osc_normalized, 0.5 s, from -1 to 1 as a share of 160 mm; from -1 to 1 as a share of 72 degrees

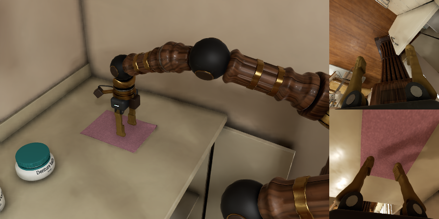R 463 -619 936, 0 0 -100, -72 -70 0, 50. L 430 -5 1034, 0 0 -100, 0 -100 0, 100. Camera 649 262 1631, -27 -77 -58, -95 32 2

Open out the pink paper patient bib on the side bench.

[-0.008, 0.002, -0.070, 0.000, 0.000, 0.000, 0.00, 0.000, 0.000, 0.000, 0.000, 0.000, 0.000, -1.00]
